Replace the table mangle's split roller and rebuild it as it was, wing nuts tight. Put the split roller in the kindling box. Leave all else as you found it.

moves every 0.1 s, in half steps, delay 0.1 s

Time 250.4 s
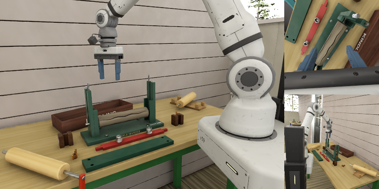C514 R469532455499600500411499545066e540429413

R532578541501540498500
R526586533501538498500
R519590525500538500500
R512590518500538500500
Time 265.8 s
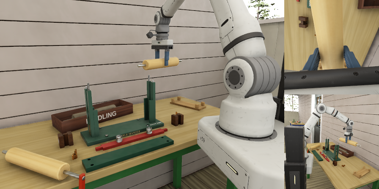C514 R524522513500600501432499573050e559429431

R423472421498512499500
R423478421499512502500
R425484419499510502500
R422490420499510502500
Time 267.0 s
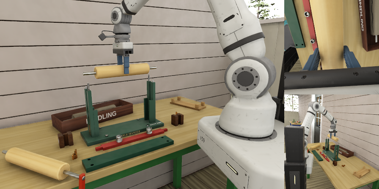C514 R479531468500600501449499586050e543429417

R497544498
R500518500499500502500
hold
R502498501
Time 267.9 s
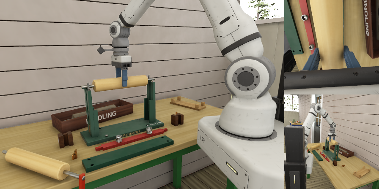C514 R479540467500600500450500586050e541430419

R500538500
R500554500
R502568501
R500574500
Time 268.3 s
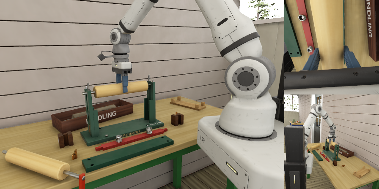C514 R479548467500600500450500586050e538433421

R500574500
R500572500
R502572501
R500568500
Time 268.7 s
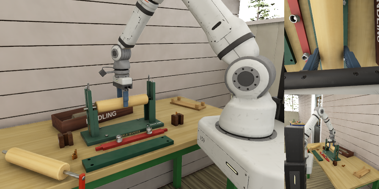C514 R479565467500600500450500586051e530439427

R500562500
R500546500
R500528500
R500510500
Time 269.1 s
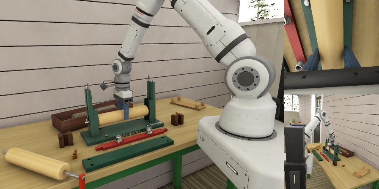C514 R479580467500600500449500586051e524446432

hold
hold
R500504500500502500516
hold
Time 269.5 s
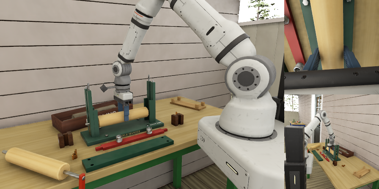C514 R479580467500600500449500586050e524446433

hold
hold
hold
hold
R500484500
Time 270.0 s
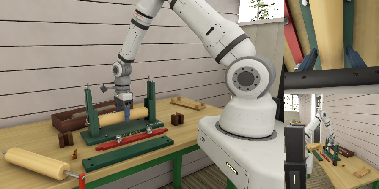C514 R479580467500600500450499587066e523447433

R500466500
R499436497
R496412495
R490396486500504500500
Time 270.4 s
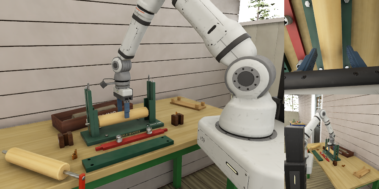C514 R479573467500600500450500587066e527443430

R483394476500508500500
R473400465498514499500
R466406455498516499500
R458414445500520500500
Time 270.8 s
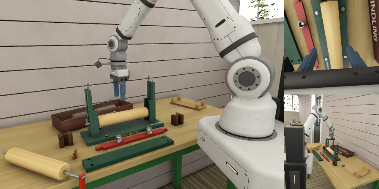C514 R474549461500600500457500590066e536432418

R451420437500522500500
R447432429498526499500
R443444424498528499500
R439456419500528500500
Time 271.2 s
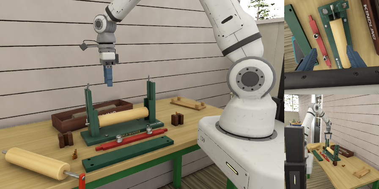C514 R465534449500600501471499596066e537430411

R436464417499530502500
R432476415499532502500
R433490413497532501500
R432504412498530499500
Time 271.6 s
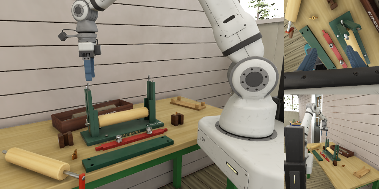C514 R449526430500600501496499600066e531431403

R433514413500530500500
R435530414499530502500
R439544419499530502500
R443558427499528502500
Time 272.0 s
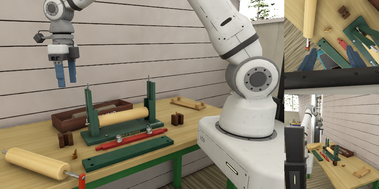C514 R437529413500600501515499599066e523436399

R448570435499524502500
R455582442499520502500
R462592452500518500500
R470600462500514500500
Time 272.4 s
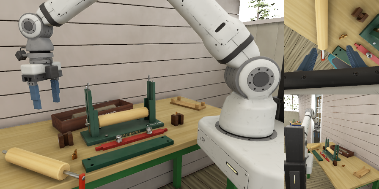C514 R425546398500600501535499594066e507448393

R476602471499510502500
R485600480499508502500
R492594487
R496572495
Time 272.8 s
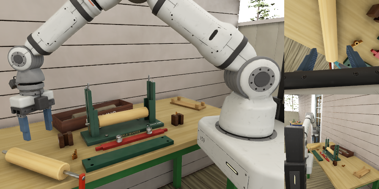C514 R420568392500600501542499591066e497459391

R498546499
R500520500
hold
hold
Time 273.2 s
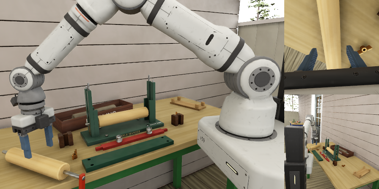C514 R420577391500600501542499591066e495463390

R502498501
hold
R502508501
R503522499
R503540499
R500556500
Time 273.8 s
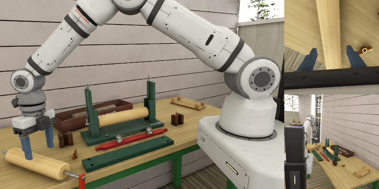C514 R420580391500600500542500591066e494465391

R500558500
R500548500
R500528500
R500512500
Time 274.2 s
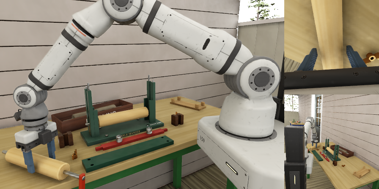C514 R420590391500600500542500591066e491470391

hold
hold
R500498500500502500474
hold
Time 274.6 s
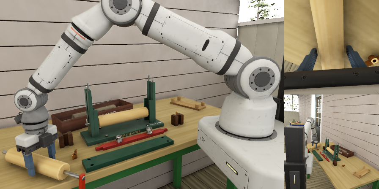C514 R420592391500600500542500591066e490471391

R502500501500500500500
hold
hold
hold
